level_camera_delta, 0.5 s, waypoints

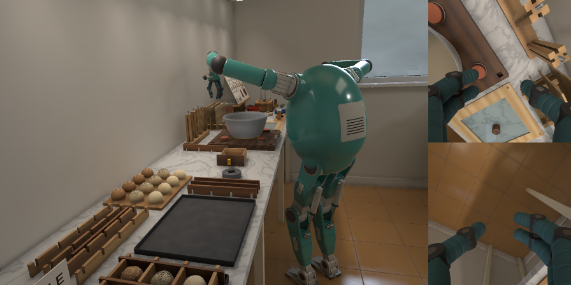R 794 325 2288, 0 100 1, -96 0 -28, 34, tips 0 -26 145, 12 25 146, -12 25 146. L -6 215 1933, 0 100 -1, -62 1 78, 51, tips 0 35 145, 12 -34 147, -12 -34 147. Base. Camera 1327, -1 26 97, 100 6 0

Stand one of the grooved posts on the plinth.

R500500500500500500499t500500500i500500500m500501500 L390511462500429502501t500500500i500500500m500499500 B500500500
